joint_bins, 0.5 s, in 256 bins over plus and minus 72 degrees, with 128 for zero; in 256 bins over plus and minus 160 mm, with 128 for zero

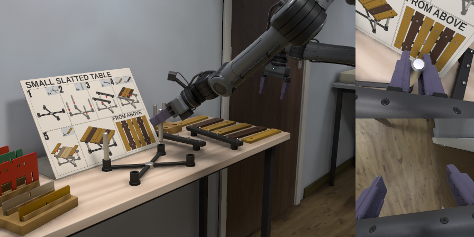R joints -11 -4 -2 112 15 -93 90, 395 -223 111, 14 8 -99, 96 -25 11, 94. L joints 18 55 -58 88 14 -35 -107, 568 414 111, 80 18 -57, 22 -97 0, 18. Torso joints 575. Base. Camera -108 1428 415, 49 -84 -24, -86 -51 0

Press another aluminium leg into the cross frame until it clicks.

128 128 128 128 128 128 128 255 128 127 127 125 129 130 127 0 128 128 128 128
